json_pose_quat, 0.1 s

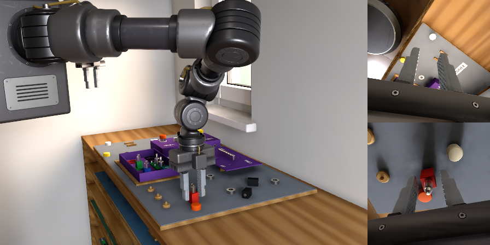R 364 -353 38, 0 0 -100, 99 -15 0, 36. L 450 375 263, 0 0 -100, 99 14 0, 30. Base. Camera -222 -1069 420, 61 77 -21, 78 -62 -4
{"right": {"position": [0.364, -0.353, 0.038], "rotation": [0.000, 0.758, 0.652, 0.000], "gripper": 0.036}, "left": {"position": [0.450, 0.375, 0.263], "rotation": [0.002, -0.655, -0.756, 0.000], "gripper": 0.030}, "base": [0.000, 0.000, 0.000]}

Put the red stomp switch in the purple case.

{"right": {"position": [0.365, -0.353, 0.033]}}
